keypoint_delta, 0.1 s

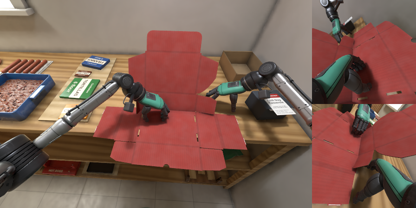R 285 468 420, -1 100 -3, -93 1 38, 96, tips 15 -12 123, 20 103 125, 4 107 126, -12 107 122, -28 104 103. L -6 477 358, 0 100 -4, -99 -1 -12, 53, tips 15 -13 124, 21 -82 126, 4 -80 125, -12 -82 122, -27 -84 109. Base. Head 3 43. Camera 1345, 0 73 68, 100 0 0

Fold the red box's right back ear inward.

R480502460504500508502501503t500501501i501504499m500501500r500499500l500502500 L501510501489499496498503497t500500500i501500500m499491504r500501500l500500500 B500500500
